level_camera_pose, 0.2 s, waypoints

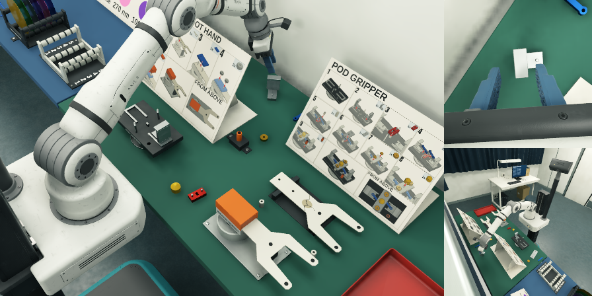R 157 1024 1230, 34 94 -5, -14 -1 -99, 42. Base. Camera 1142, 0 76 65, 100 0 0
R539756558534594495486499401042 B500500500

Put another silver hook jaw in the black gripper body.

R539759558534594494486499401042
